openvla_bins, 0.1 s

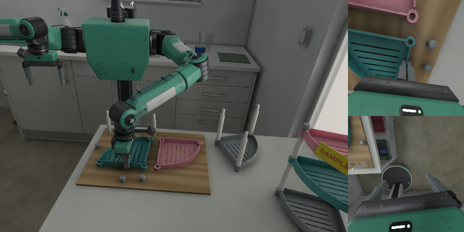R -515 -138 946, -5 85 52, -100 0 -10, 110. L -172 175 853, -4 86 51, -6 51 -86, 2. Base. Camera 631, 5 -86 -52

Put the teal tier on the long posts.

128 128 128 128 128 128 255 132 116 123 127 133 131 0 128 128 128
